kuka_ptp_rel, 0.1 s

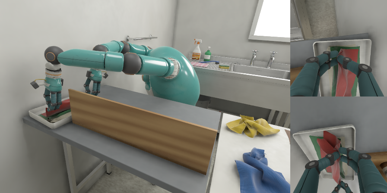R joints 143 -7 -93 31 106 -80 -61, 530 259 72, 28 4 -96, -61 78 -14, 0, tips 0 -6 142, 12 8 144, -12 9 145. L joints 120 70 -85 57 -79 81 -37, 687 380 72, 21 -3 -98, 62 -77 16, 0, tips 0 5 141, 12 -9 144, -12 -8 144. Torso joints 359. Base. Camera 463 1129 425, -24 -89 -38, -97 24 5

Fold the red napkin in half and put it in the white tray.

R: PTP_REL {A1 0.25, A2 0.17, A3 0.37, A4 -1.29, A5 0.00, A6 -1.08, A7 -1.97}
L: PTP_REL {A1 0.79, A2 -0.24, A3 0.13, A4 0.23, A5 -0.62, A6 -0.14, A7 0.95}
